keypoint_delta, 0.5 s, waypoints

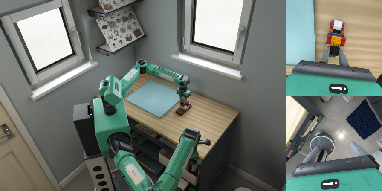R 171 1103 778, 0 100 0, 20 0 -98, 110. L 233 1263 1484, 0 100 0, 72 0 -70, 30. Base. Camera 1374, -5 62 78, 100 8 0

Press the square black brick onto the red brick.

R500500500 L500515500490499509508499491 B500500500
